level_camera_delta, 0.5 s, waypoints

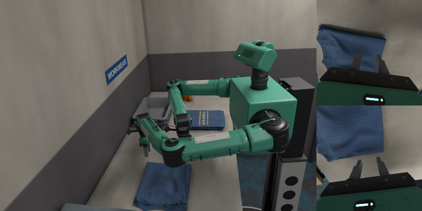R 70 854 1161, 1 100 0, 20 0 98, 42. L -136 853 1194, 0 100 -1, 19 1 98, 41. Base. Camera 1016, -4 43 90, 100 9 0

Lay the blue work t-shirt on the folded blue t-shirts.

R503532525491500502497 L505531527492500502500 B500500500
